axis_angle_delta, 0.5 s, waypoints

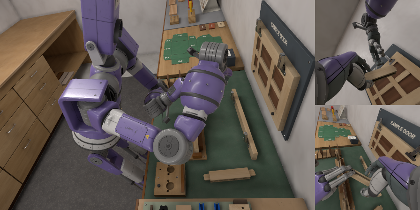R 458 -42 377, -30 6 -95, 69 70 -18, 43, tips 15 18 124, 24 76 126, 6 76 125, -10 40 66. L 416 15 341, 91 35 -24, -26 0 -97, 22, tips 15 -26 124, 24 -64 125, 6 -63 125, -10 -43 56. Base. Camera 395 -691 908, -18 72 -67, 98 7 -19

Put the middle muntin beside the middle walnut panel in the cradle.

right position: 0.0 0.0 0.0; rotation: 0.10 -0.80 -0.59 0.8; gripper: 4.3; thumb: 0.0 0.0 0.0; index: 0.0 0.0 0.0; ring: 0.0 0.0 -0.1
left position: -0.6 -2.9 0.5; rotation: 0.91 -0.21 -0.36 4.6; gripper: 0.7; thumb: 0.3 -2.6 -0.9; index: -0.2 1.4 -0.5; middle: 0.0 1.1 -0.4; ring: 0.0 0.0 0.0
base: 0.1 0.1 0.0
